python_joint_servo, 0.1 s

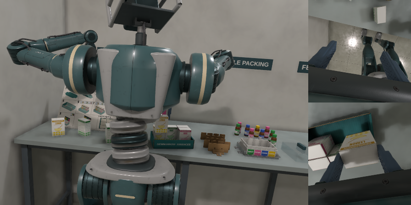R joints 106 26 -116 109 -81 67 64, 405 -81 164, -1 1 -100, -23 97 1, 66. L joints 112 73 -85 127 112 -107 58, 319 288 342, -1 -1 -100, 0 -100 1, 90. Torso joints 489. Base. Camera -714 -114 482, 97 7 -21, 9 -99 7
right.servo_j([1.851, 0.458, -2.033, 1.902, -1.422, 1.173, 1.117])
right.gripper.move(0.066)
left.servo_j([1.961, 1.277, -1.486, 2.211, 1.963, -1.859, 1.004])
left.gripper.move(0.090)
torso.move(0.489)
base.move(0.000, 0.000, 0.000)

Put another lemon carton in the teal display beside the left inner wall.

right.servo_j([1.799, 0.444, -2.061, 1.882, -1.475, 1.134, 1.128])
right.gripper.move(0.064)
